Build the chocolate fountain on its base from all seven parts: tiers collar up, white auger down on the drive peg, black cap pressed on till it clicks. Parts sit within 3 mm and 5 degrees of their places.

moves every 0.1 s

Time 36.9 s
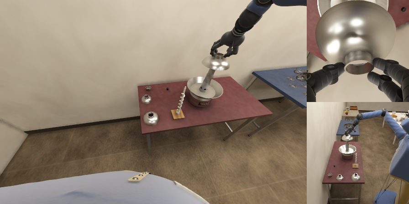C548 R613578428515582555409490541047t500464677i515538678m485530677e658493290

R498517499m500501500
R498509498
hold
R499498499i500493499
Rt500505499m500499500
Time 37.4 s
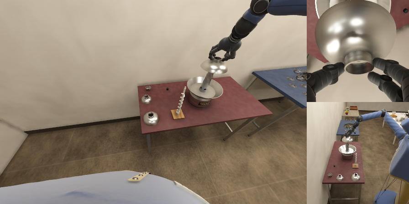C548 R613583427515582555409490541048t500464677i515538678m485531677e658495291

hold
R499500500503501499500
R499503500504501499500
R499510500503500499500
R499514499t500504499i500494499m500501500
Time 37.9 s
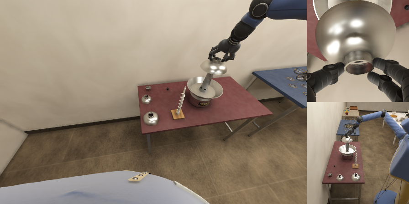C548 R613586428517580558410489541047t500464677i515538678m485530677e659497291

R499518499
R499518499
R498515499i500493499e503509502
R498511499e502507502
R498505498t500505499m500499500e502506501
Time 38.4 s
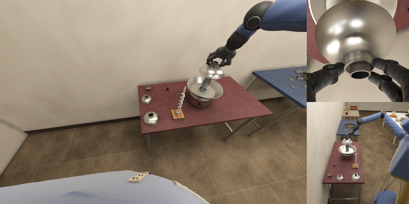C548 R613594428517580558409489541048t500464677i515538678m485531677e660501292

Re502505501
hold
hold
hold
hold
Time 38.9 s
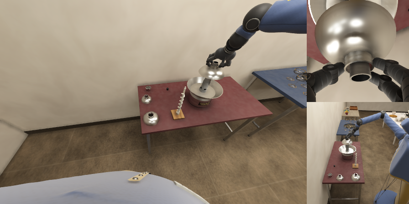C548 R613596428517580558409489541047t500464677i515538678m485530677e661502292

Rt500504499i500494499m500501500
R498497499
hold
hold
hold
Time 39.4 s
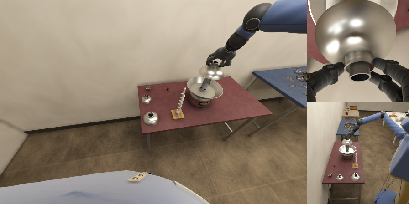C548 R613596428517580558409489541048t500464677i515538678m485531677e660502292

R498504499501500501500t500505499i500493498m500499500
R497511499502500501500
R498521498502500500500e505515502
R498527499i500493499e503515505
R498525499e503515505
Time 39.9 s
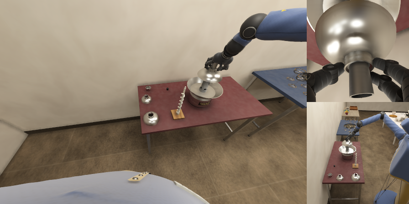C548 R612602428516579559410488541047t500464677i515537678m485530677e662506293

R498517499e503512503
R499507499
hold
R498498499
R498498499
Rt500504499i500494499m500501500
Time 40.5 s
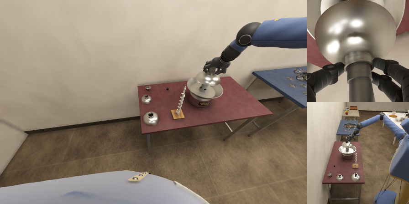C548 R612609428516579560409488541047t500464677i515537678m485530677e662509294

R499500499
R499502498
R499504498i500493499
R499504499t500505499m500499500
R498504499t500506499
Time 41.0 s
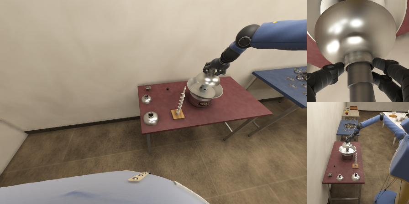C548 R613612427516579560410488541048t500464677i515537678m485531677e663510294

R498503499
R499503499
R499503499t500505499
R499504499i500494499
R499504499t500504500
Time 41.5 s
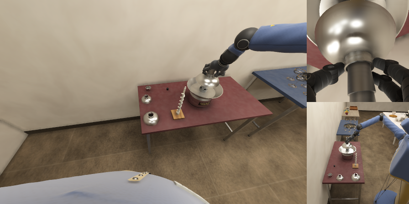C548 R612614427516579560409488541047t500464677i515538678m485530678e663512295

R499504499m500501500
R498504499t500503500
R498503499t500503499i500495499
R498503499t500502499m500501500e500502501
R499503499i500496499
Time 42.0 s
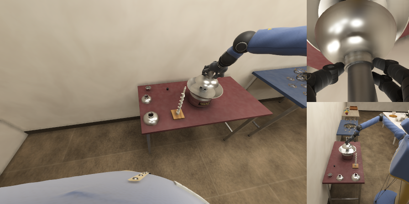C548 R612617427516579560410488541048t500464677i515538678m485531678e663513295

R498503499
R499504499t500505499i500494499m500499500
R499504499t500507499i500493499m500497500
R499504499t500508498i500492498m500496499
R499504499
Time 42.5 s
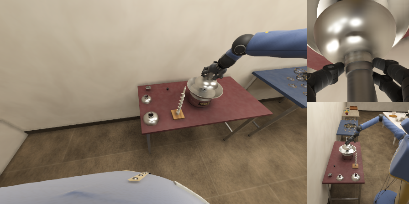C548 R612621428516579560410488541048t500464677i515537678m485532678e663515296

R499504499t500506499i500493499m500497499
R499504499t500505499i500494499
R499505499
R499505499i500493499
R498504499
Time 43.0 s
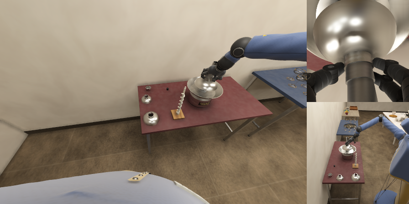C548 R613624428516579559410488541048t500464677i515537678m485532678e663517297

R498503499
R499503499
R499503499
R499502499
hold
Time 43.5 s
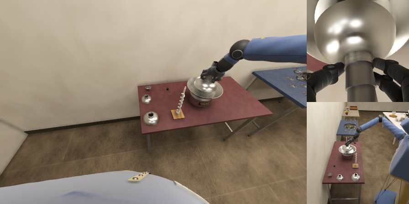C548 R613626428516579560410488541048t500464677i515537678m485532678e663518297

R499498499
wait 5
Rt500503499i500495499m500498500
Rt500501500i500499500m500499500
Rt500499500i500501500m500501500
Rt500498500i500503500m500502500
Rt500496500i500504500m500504500
Rt500494500i500505500m500507500
Rt500491500i500507500m500511500
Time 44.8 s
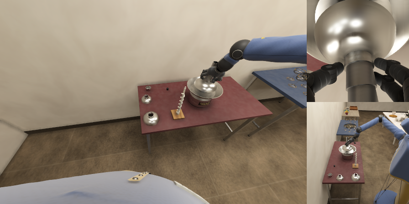C548 R613626427516579560410488541056t500460677i515542678m485536678e663518297

Ri500504500
hold
hold
hold
hold
R496495492
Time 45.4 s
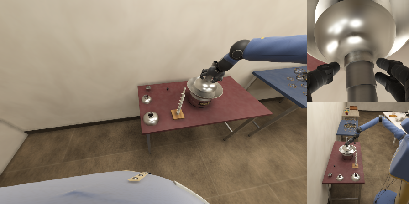C548 R613626427516579560410488541070t500453677i515545678m485545678e663518297

R494491484
R491485472
R489483463t500501500i500499500e510491481
R483486456500498500500t500504499i500497499m500497500e511491479
R478492454499496500500t500501500i500499500m500500501e511495480
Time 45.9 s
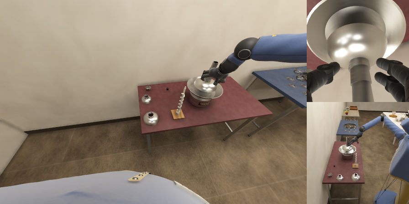C548 R609621415516578560409487540069t500453677i515545678m485545678e667514289

R474499454499494500500m500499500e510500483
R470505455499493500500e508502487
R468509455498493500500e507503490
R467511456498492500500e505504493
R466512457498491500500
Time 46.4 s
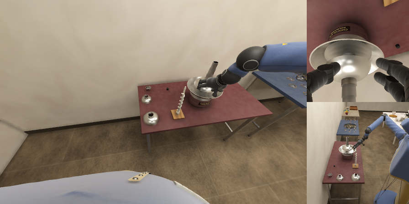C548 R594622391509579561405488530067t500454677i515544678m485544678e671513283

R466513459499491500500
R464515461499490500500e503509500
R463517463498490500500e499509506
R459517467498490500500e496511513
R456517472499489500500e492513519
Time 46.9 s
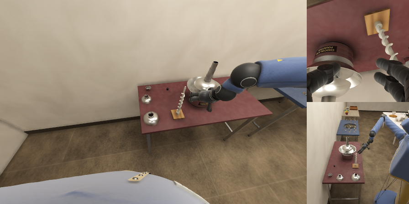C548 R576630371499580560402489514067t500454677i515544678m485544678e670517287

R453516479499489500500
R450516485498489500500
R448514492498489500500e476510536
R447513496499489500500e472508537
R447512498499490500500
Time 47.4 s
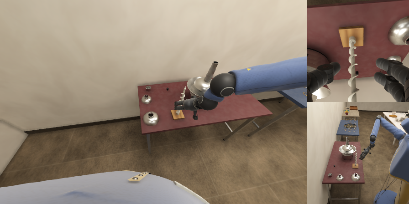C548 R548640363487581557401490493067t500454677i515544678m485544678e657520307

R447513498499490500500
R447513498499490500500
R447514499499490500500e470517532
R448516499499491500500e466517532
R448518499499492501500e466520530
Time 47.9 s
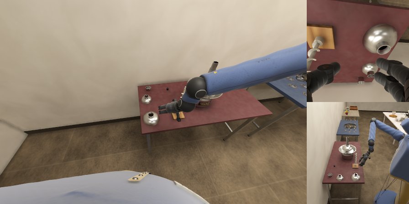C548 R521648362478583552403490476067t500454677i515544678m485544678e637526327

R449520500499492501500e466524528
R451522502500492500500e468526525
R457525504500494500500
R465526506500495500500
R477523508
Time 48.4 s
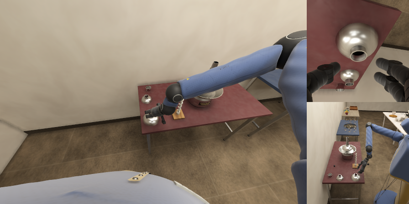C548 R499660364473583548407490466067t500454677i515544678m485544678e618539341

R489517508500498501500
R496509504
hold
hold
hold
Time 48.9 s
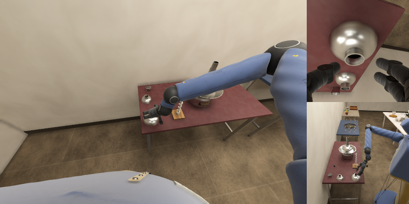C548 R494666366471583547408489463067t500454677i515544678m485544678e618545342

R499505505t500503500i500497500m500497500e501503501
R499511510t500505499i500496499e502509501
R497517513t500503500i500497500
R496520513t500506499i500495499m500495499
R496518511t500500501i500499500m500499500
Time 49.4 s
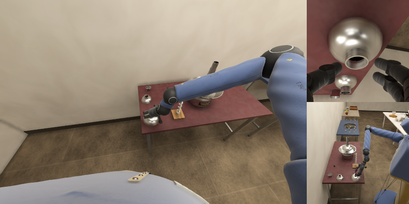C548 R494673371471583547408489463060t500458676i515541678m485541678e617550343

R497513507t500499500
R498506503
R498501500i500501500
Rm500501500
Rt500504500i500496500m500496500
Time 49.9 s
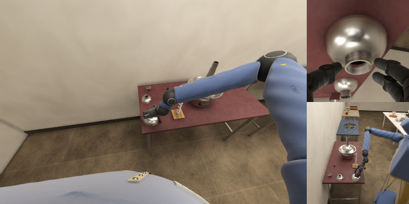C548 R493676373471583547408489463060t500458676i515540678m485540678e617554343

Rt500510500i500495500m500495500
hold
Rt500505500i500496500m500495500
Rt500499500i500496500m500495500
Ri500501500m500495500
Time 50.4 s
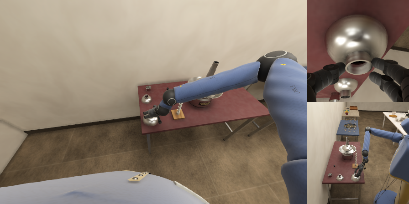C548 R493676373471583547408489463047t500465677i515535678m485533678e617554343

Rt500509498i500495499m500495499
Rt500518495i500488497m500491497
Rt500524493i500483496m500487496
Rt500518494m500491497
Rt500516496i500483497m500495500
